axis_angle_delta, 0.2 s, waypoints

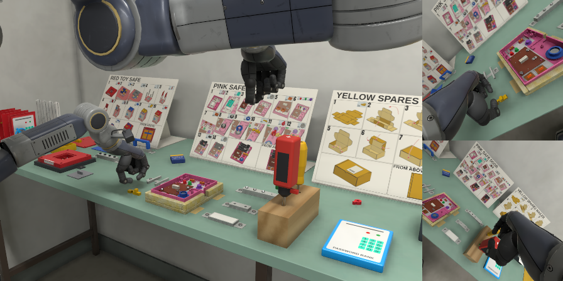R 400 -241 293, 0 0 -100, 99 17 0, 4, tips 18 33 106, 18 61 108, 6 44 74, -10 40 66, -21 39 59. L 422 150 32, 0 0 -100, -100 3 0, 7, tips 17 -31 106, 18 -63 108, 6 -43 74, -10 -41 66, -21 -39 60. Base. Camera -281 -584 428, 80 53 -27, 55 -83 -1

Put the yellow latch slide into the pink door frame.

right position: 0.0 -0.1 0.0; rotation: -0.97 0.24 0.07 0.1; gripper: 0.4; thumb: 0.0 -0.1 0.0; index: 0.1 0.0 0.0; middle: 0.0 0.0 0.0; ring: 0.0 0.1 0.0; little: 0.0 0.0 0.0
left position: -0.2 -0.9 -2.0; rotation: -0.16 -0.06 0.98 2.2; gripper: 0.7; thumb: 0.0 0.0 -0.1; index: 0.0 0.0 0.0; middle: 0.0 0.0 0.0; ring: 0.0 0.0 -0.1; little: 0.0 0.0 0.0
base: 0.0 -0.1 0.0
